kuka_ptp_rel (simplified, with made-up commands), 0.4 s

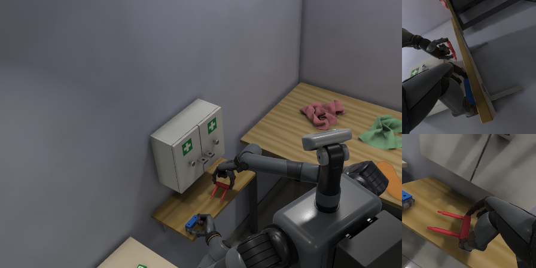R joints 41 25 -39 65 52 -44 10, 708 -95 57, -3 26 -97, 93 37 7, 38, tips 14 8 123, 27 82 125, 6 44 68, -13 40 60. L joints 29 34 -72 66 -77 -46 64, 632 123 17, 87 44 -21, -47 87 -12, 41, tips 14 -8 124, 27 -87 125, 6 -44 68, -13 -40 60. Torso joints 713. Base. Camera -504 701 1501, 68 -40 -62, -56 -82 -9

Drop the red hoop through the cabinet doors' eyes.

R: PTP_REL {A1 -3.69, A2 10.37, A3 0.60, A4 18.83, A5 6.80, A6 2.11, A7 -20.03}
R: GRIP(23.4)
R: SET_middle({middle_x 0.0, middle_y 0.0, middle_z -1.7})
R: SET_ring({ring_x 0.0, ring_y 1.0, ring_z -1.7})
L: PTP_REL {A1 0.03, A2 0.01, A3 0.00, A4 -0.06, A5 -0.01, A6 0.05, A7 0.09}
L: GRIP(25.5)
L: SET_thumb({thumb_x 1.0, thumb_y 0.2, thumb_z -0.1})
L: SET_middle({middle_x 0.0, middle_y -0.1, middle_z -4.3})
L: SET_ring({ring_x -0.1, ring_y -1.0, ring_z -2.3})
